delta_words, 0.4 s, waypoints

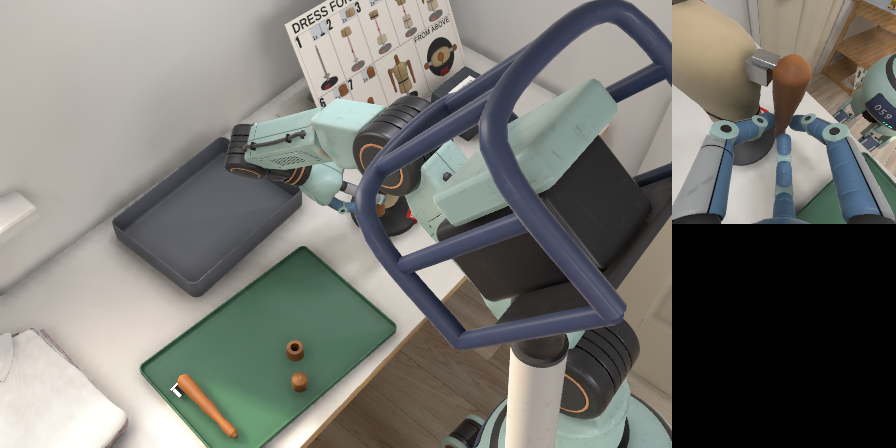R 84 1081 923, 84 53 9, -10 32 -94, 19, tips 0 -20 147, 12 8 147, -15 9 147. Base. Camera 1218, 1 78 62, 100 -1 0

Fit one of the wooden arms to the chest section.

R right 0 open 11t500496500i506503500m494503500 B500500500
